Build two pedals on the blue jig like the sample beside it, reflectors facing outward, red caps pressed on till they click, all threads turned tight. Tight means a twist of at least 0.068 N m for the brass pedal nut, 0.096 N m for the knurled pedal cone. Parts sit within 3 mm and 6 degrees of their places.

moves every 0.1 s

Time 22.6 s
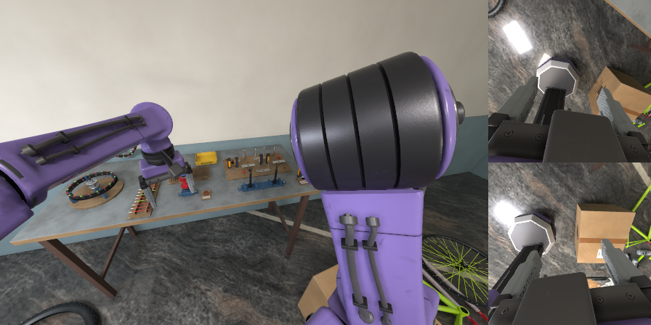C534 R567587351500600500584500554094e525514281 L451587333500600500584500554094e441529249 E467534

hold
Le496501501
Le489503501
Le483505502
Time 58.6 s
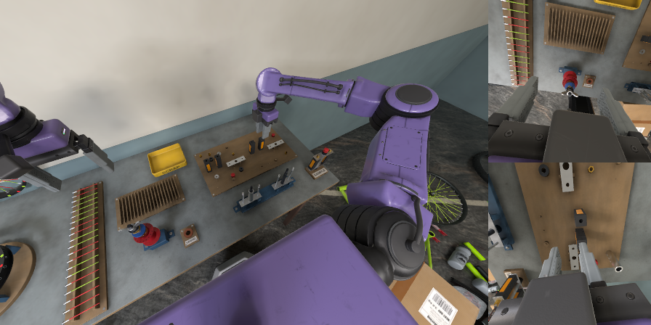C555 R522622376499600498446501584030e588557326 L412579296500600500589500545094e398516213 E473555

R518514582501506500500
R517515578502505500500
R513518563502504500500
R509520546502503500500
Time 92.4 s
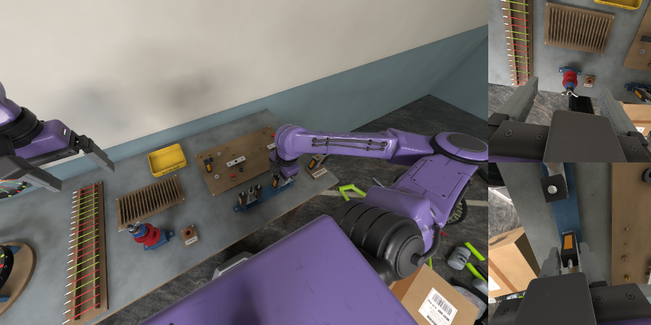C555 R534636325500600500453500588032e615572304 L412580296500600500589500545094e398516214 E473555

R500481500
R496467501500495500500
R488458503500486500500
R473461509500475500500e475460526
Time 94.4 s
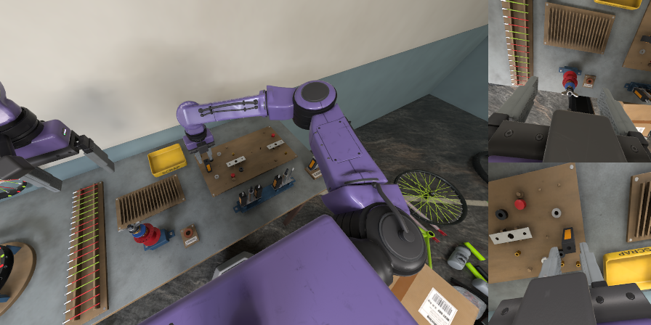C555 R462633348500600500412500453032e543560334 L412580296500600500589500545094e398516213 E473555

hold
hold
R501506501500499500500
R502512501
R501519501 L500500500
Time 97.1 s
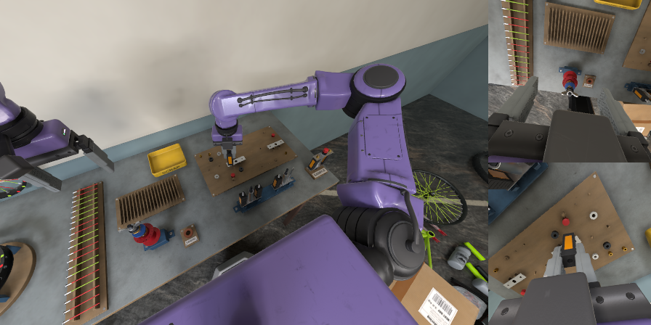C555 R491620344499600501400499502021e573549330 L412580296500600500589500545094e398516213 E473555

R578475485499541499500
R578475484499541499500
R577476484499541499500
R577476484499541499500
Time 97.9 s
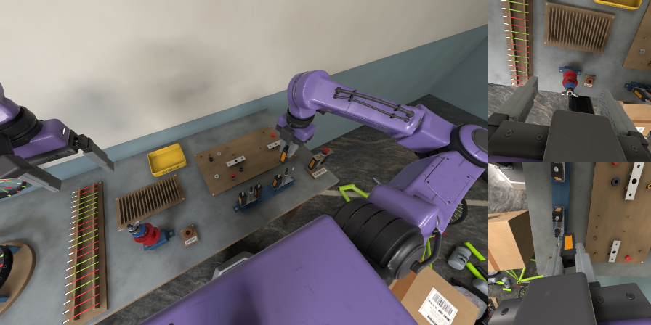C555 R539605335498600500438499578021e615570302 L412579296500600500589500545094e398516214 E473555

R531515494500520498500e512541476
R516518497
R507514499500506499500
hold
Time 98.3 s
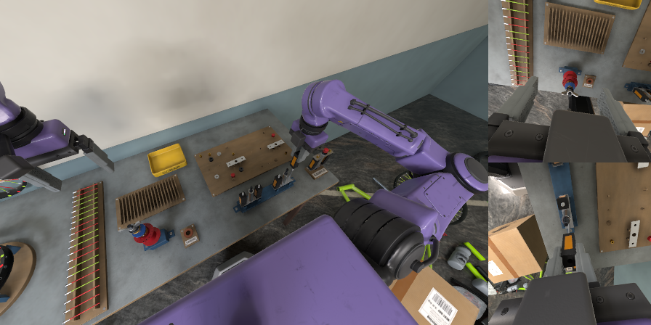C555 R547610333500600500452500588021e618581296 L412580296500600500589500545094e398516213 E473555

hold
hold
hold
hold
R501501500500498500500
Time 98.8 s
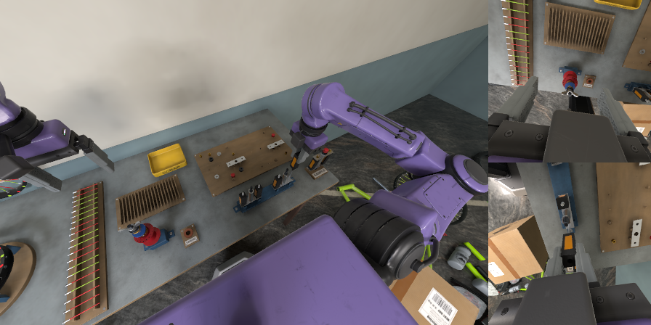C555 R547611333500600500453500588021e619581296 L412580296500600500589500545094e398516213 E473555

R502503500
R502506500500498500500
R501508500
hold
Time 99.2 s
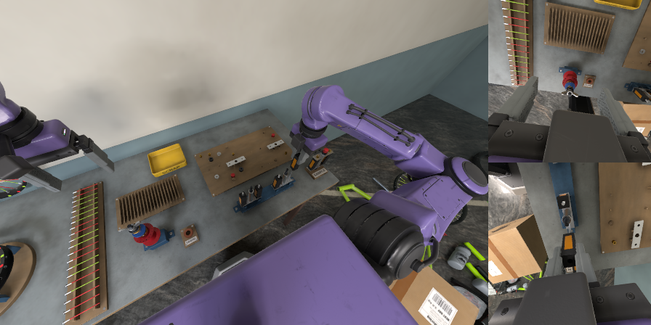C555 R548613333500600500452500587021e619583295 L412580296500600500589500545094e398516213 E473555

R500504500
hold
hold
hold
R500510500
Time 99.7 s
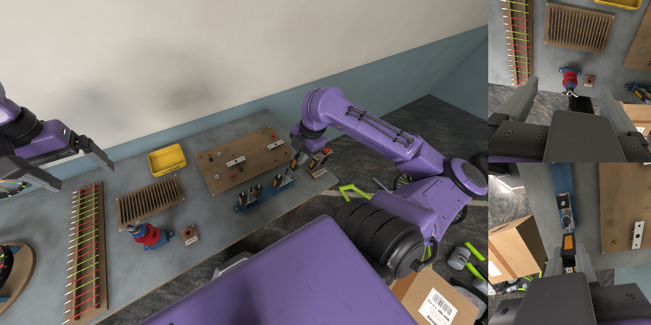C555 R548614333500600500452500587021e619583295 L412580296500600500589500545094e398516213 E473555

R500520500
R500532499
R500538499
R500542499
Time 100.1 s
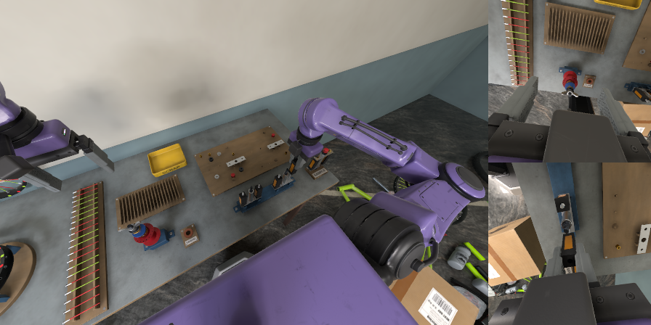C555 R548622333500600500452500587021e619587293 L412580296500600500589500545094e398516213 E473555

R500541500
R500534500e499517492
R500524500
R500514500
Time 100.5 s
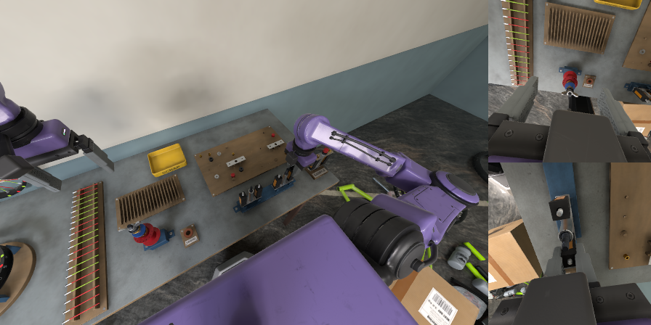C555 R548634333500600500452500587021e619591290 L412579296500600500589500545094e398516213 E473555

hold
R500502499
hold
hold
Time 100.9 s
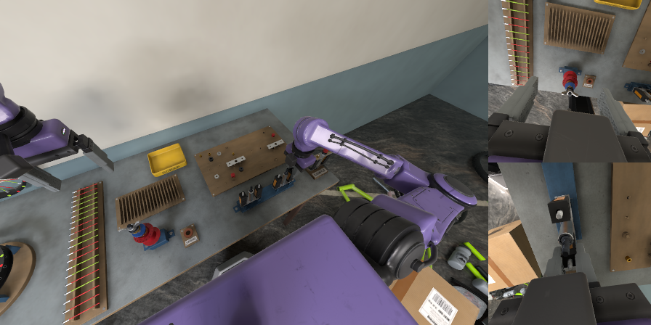C555 R548635333500600500452500587021e619592289 L412579296500600500589500545094e398516213 E473555

hold
R500500500500500500540
R500500500500500500540
R500500500500500500540
R500500500500500500538
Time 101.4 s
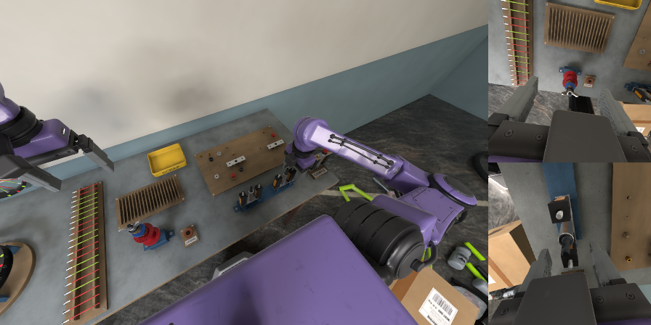C555 R548635333500600500452500587061e619592289 L412579296500600500589500545094e398516214 E473555

hold
hold
R500493500
R500481500
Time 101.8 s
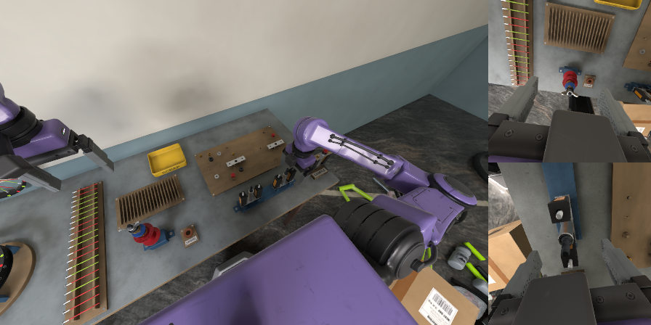C555 R548635333500600500452500588094e619592290 L412579296500600500589500545094e398516213 E473555

R498466501500505500500
R495451502500516500500
R485452507500526500500
R469466514499533500500
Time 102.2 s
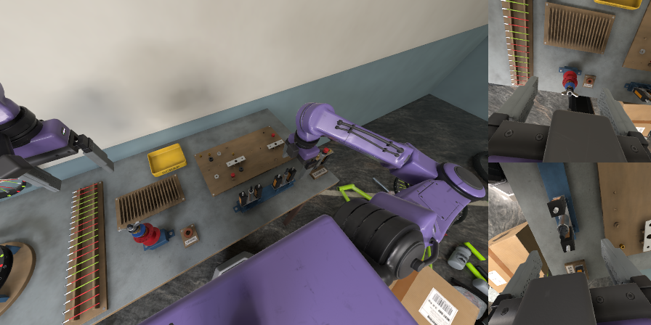C555 R546622334500600500463500593094e619584294 L412579296500600500589500545094e398516214 E473555

R453488521499538500500
R440508527499542500500
R433522530500545500500
R430529532501547500500
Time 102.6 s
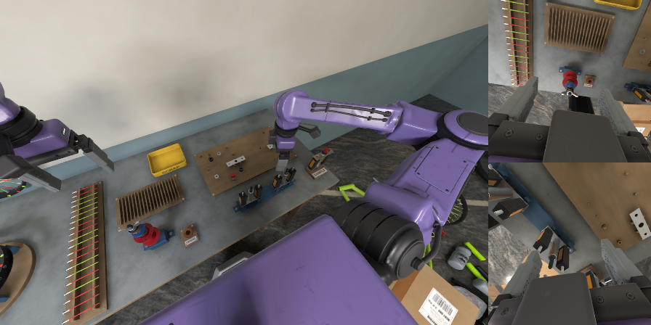C555 R530621341501600499507501600094e607558311 L412579296500600500589500545094e398516213 E473555

R429533532501548501500
R428534532501548501500e416470542
R429534531501547501500e415486536
R430535530501546501500e417496529
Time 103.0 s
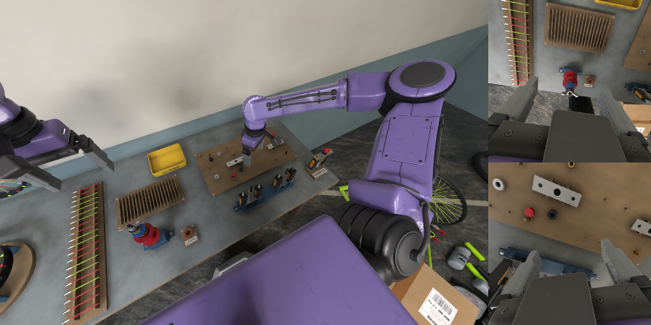C555 R511630350501600499551501586094e581545325 L412579296500600500589500545094e398516213 E473555

R442537525502542501500e429506522
R459539517502536501500
R478536510501526501500
R491528505501515501500
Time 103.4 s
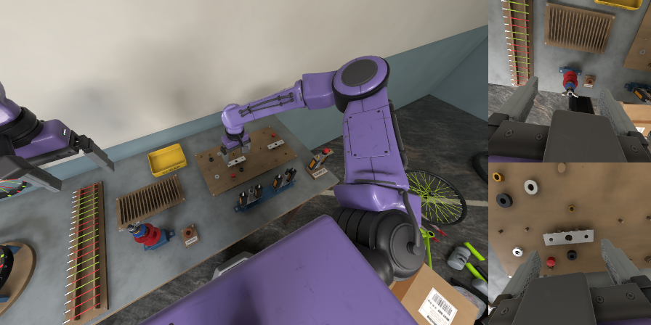C555 R493643358501600499585500553094e561547331 L412580296500600500589500545094e399516213 E473555

R498518503501507501500
hold
hold
R500502500
